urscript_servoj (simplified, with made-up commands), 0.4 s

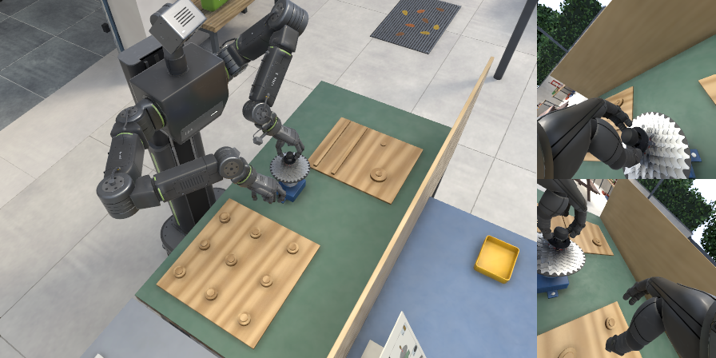R joints 101 47 -91 112 -98 60 -151, 513 -92 212, -1 0 -100, 76 65 0, 60, tips 12 3 105, 20 76 105, 5 76 105, -8 34 55, -18 33 50. L joints 139 16 -130 125 90 -73 134, 438 95 190, 0 0 -100, -79 -62 0, 35, tips 12 -16 104, 20 -63 105, 5 -63 105, -8 -34 56, -18 -33 50. Torso joints 717. Base. Camera 1067 -626 1259, -45 44 -78, 74 67 -4
right: servoj([1.7572, 0.8204, -1.5947, 1.9541, -1.7033, 1.0479, -2.6383])
right: rq_move(66)
right: set_thumb([0.012, 0.003, 0.105])
right: set_index([0.020, 0.076, 0.105])
right: set_middle([0.005, 0.076, 0.105])
right: set_ring([-0.008, 0.034, 0.055])
right: set_little([-0.018, 0.033, 0.050])
left: servoj([2.4208, 0.2727, -2.2751, 2.1827, 1.5745, -1.2700, 2.3452])
left: rq_move(146)
left: set_thumb([0.012, -0.016, 0.104])
left: set_index([0.020, -0.063, 0.105])
left: set_middle([0.005, -0.063, 0.105])
left: set_ring([-0.008, -0.034, 0.056])
left: set_little([-0.018, -0.033, 0.050])
set_torso([0.717])
set_base([0.000, 0.000, 0.0000])

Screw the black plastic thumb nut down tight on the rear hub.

right: servoj([1.7581, 0.8201, -1.5941, 1.9548, -1.7035, 1.0481, -2.6373])
right: rq_move(67)
right: set_thumb([0.013, 0.004, 0.105])
right: set_little([-0.018, 0.033, 0.049])
left: servoj([2.4520, 0.0086, -2.3951, 1.8927, 2.0959, -1.3879, 2.6605])
left: rq_move(144)
left: set_thumb([0.013, -0.015, 0.104])
left: set_ring([-0.008, -0.034, 0.055])
left: set_little([-0.017, -0.033, 0.049])
set_base([0.000, 0.000, -0.0001])
